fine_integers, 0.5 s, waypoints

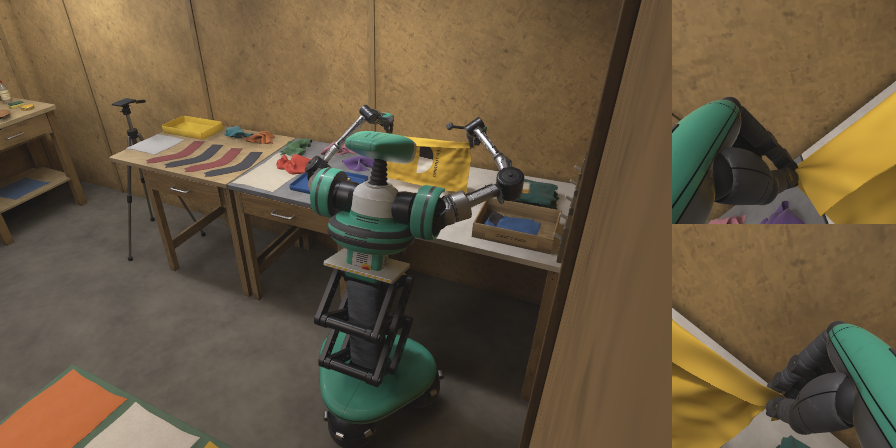R 681 -199 275, 36 6 -93, 92 13 37, 0, tips 14 36 126, 22 50 126, 1 52 127, -13 47 122, -27 49 109. L 680 191 273, 36 -5 -93, -92 14 -36, 0, tips 13 -42 125, 17 -51 125, 6 -45 63, -10 -43 56, -22 -42 51. Base. Camera -1395 -652 1164, 74 42 -53, 46 -89 -5
68101,-19876,27459,18800,21722,4217,0,1417,3609,12574,2209,5029,12566,100,5159,12697,-1254,4712,12161,-2716,4915,10872,67986,19120,27338,-18728,21730,-3966,0,1325,-4180,12486,1711,-5059,12542,634,-4482,6285,-1037,-4297,5582,-2183,-4161,5101,0,0,0

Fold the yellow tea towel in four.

74189,-19967,29705,18257,20983,5192,0,1910,7332,10861,1849,3029,11682,465,3877,11997,-1244,4710,12143,-2755,4954,10871,74095,19078,29578,-18172,21129,-5035,0,1908,-7506,10806,2331,-1978,10797,635,-4464,6298,-1057,-4331,5555,-2140,-4157,5102,10,20,2
